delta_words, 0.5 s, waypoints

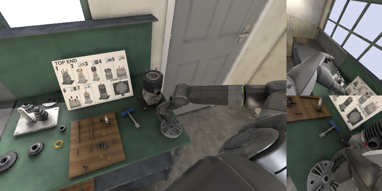R 120 612 416, 21 96 -21, -65 30 70, 28, tips 15 24 124, 22 67 126, 4 68 126, -13 59 121, -28 62 109. L -454 40 -33, 7 43 90, 100 3 -9, 96, tips 15 12 123, 21 -106 124, 4 -106 125, -13 -107 122, -28 -104 102. Base. Head -34 45. Camera 1472, 0 71 70, 100 0 0

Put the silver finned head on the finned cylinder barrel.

R left 44 up 30 near 10 cw 2 tipright 1 close 15t502528491i499482494m500490497r500499499l500500500 L away 1 B500500500 E500500
